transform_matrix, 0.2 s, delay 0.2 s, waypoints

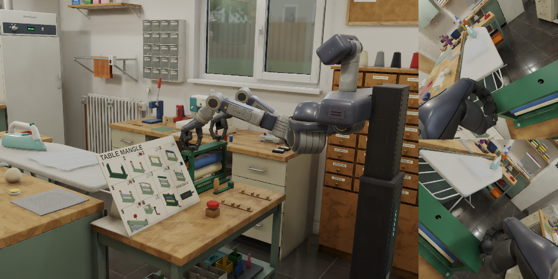R 675 -147 211, 0 0 -100, 98 18 0, 24, tips 15 27 124, 24 67 125, 6 66 125, -10 40 59, -21 39 53. L 640 106 213, -2 0 -100, -98 -17 2, 24, tips 17 -27 124, 24 -66 124, 6 -67 124, -10 -41 57, -22 -41 52. Base. Camera -436 1483 644, 57 -79 -22, -81 -59 3
right matrix: -0.176 0.984 -0.004 0.675 0.984 0.176 -0.003 -0.147 -0.002 -0.005 -1.000 0.211; gripper: 0.024; thumb: 0.015 0.027 0.124; index: 0.024 0.067 0.125; middle: 0.006 0.066 0.125; ring: -0.010 0.040 0.059; little: -0.021 0.039 0.053
left matrix: 0.174 -0.985 -0.015 0.640 -0.985 -0.174 0.000 0.106 -0.002 0.015 -1.000 0.213; gripper: 0.024; thumb: 0.017 -0.027 0.124; index: 0.024 -0.066 0.124; middle: 0.006 -0.067 0.124; ring: -0.010 -0.041 0.057; little: -0.022 -0.041 0.052
base: 0.000 0.000 0.000

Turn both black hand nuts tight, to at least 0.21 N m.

right matrix: 0.265 0.964 -0.006 0.676 0.964 -0.265 0.000 -0.146 -0.001 -0.006 -1.000 0.211; gripper: 0.009; thumb: 0.018 0.054 0.115; index: 0.022 0.054 0.121; middle: 0.006 0.053 0.120; ring: -0.010 0.041 0.058; little: -0.021 0.040 0.051
left matrix: -0.267 -0.964 -0.010 0.640 -0.964 0.267 0.000 0.107 0.003 0.010 -1.000 0.213; gripper: 0.010; thumb: 0.017 -0.053 0.115; index: 0.022 -0.056 0.121; middle: 0.006 -0.056 0.120; ring: -0.011 -0.042 0.056; little: -0.021 -0.041 0.052
